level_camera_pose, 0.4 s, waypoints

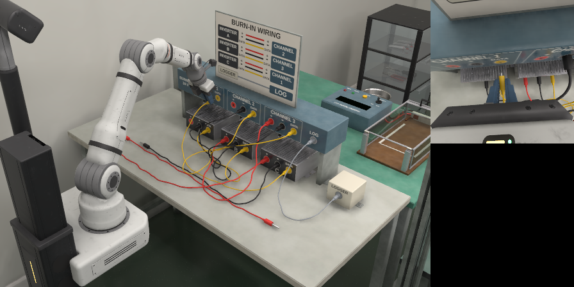R -32 974 1903, 30 90 31, 71 1 -70, 11. Camera 1173, 0 53 85, 100 1 0
R492744726530590531571501430011

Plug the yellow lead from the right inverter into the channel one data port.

R493744727530590532571501430000
